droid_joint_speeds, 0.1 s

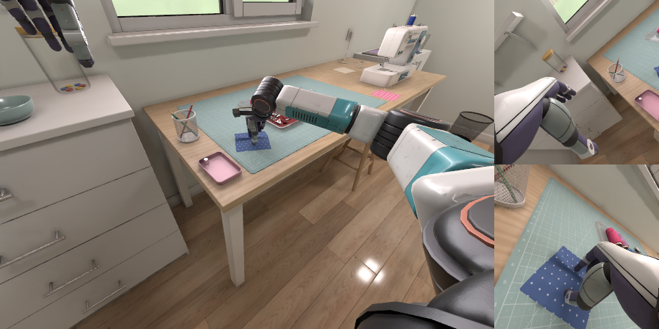R joints 62 65 -52 94 48 -70 53, 612 -429 797, -1 1 -100, 90 -43 -1, 21, tips 15 19 122, 15 75 123, 7 36 84, -9 31 77, -18 32 68. L joints 128 16 -80 93 83 -98 76, 522 -51 1134, 0 0 -100, -100 0 0, 93, tips 15 10 122, 21 -103 119, 4 -105 123, -13 -106 119, -28 -102 98. Torso joints 266. Camera 149 -51 1180, 60 -46 -65, -61 -79 0

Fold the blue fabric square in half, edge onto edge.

[0.00, 0.00, 0.00, -0.01, 0.00, 0.00, 0.00, 0.82, -0.009, 0.024, 0.000, -0.001, -0.022, -0.001, 0.000, 0.000, 0.000, 0.000, 0.000, 0.000, 0.000, 0.000, 0.000, -0.01, -0.01, 0.00, -0.01, 0.00, 0.01, -0.01, 0.00, 0.000, 0.000, 0.000, 0.000, 0.000, 0.000, 0.000, 0.000, 0.000, 0.000, 0.000, 0.000, 0.000, 0.000, 0.000, 0.000]
